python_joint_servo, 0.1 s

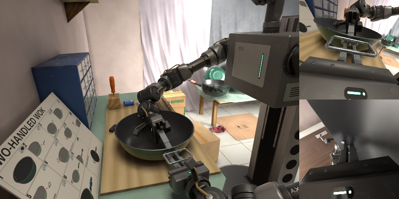R joints 67 -2 -76 55 -41 28 -36, 557 208 75, -17 93 -31, -12 -33 -93, 7. L joints 62 56 -100 84 17 52 -111, 552 240 62, 18 -98 -3, -98 -18 0, 14. Torso joints 599. Base. Camera 701 727 475, -15 -92 -36, -98 18 -5
right.servo_j([1.175, -0.030, -1.318, 0.965, -0.714, 0.493, -0.623])
right.gripper.move(0.007)
left.servo_j([1.081, 0.981, -1.745, 1.460, 0.301, 0.909, -1.940])
left.gripper.move(0.014)
torso.move(0.599)
base.move(0.000, 0.000, 0.000)

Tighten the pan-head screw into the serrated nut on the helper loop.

right.servo_j([1.177, -0.034, -1.322, 0.960, -0.713, 0.492, -0.627])
right.gripper.move(0.000)
left.servo_j([1.080, 0.980, -1.744, 1.459, 0.301, 0.910, -1.940])
left.gripper.move(0.000)
